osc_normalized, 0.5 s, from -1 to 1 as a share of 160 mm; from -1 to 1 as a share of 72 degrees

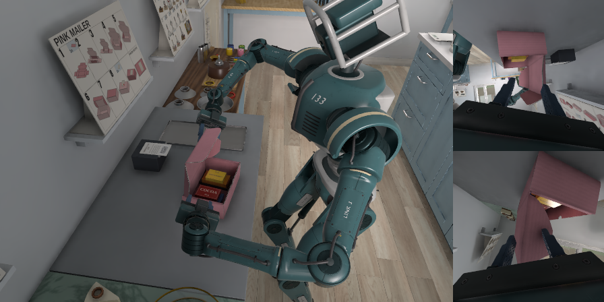R 432 -151 159, 22 88 -41, -90 3 -43, 54. L 476 163 165, -6 -91 -40, 92 -21 33, 54. Base. Camera 466 807 869, -9 -78 -62, -99 11 0

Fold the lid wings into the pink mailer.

[0.005, -0.013, 0.063, 0.073, 0.192, -0.015, 0.02, 0.026, -0.015, 0.037, -0.016, 0.135, 0.017, 0.02, 0.000, 0.000, 0.000]
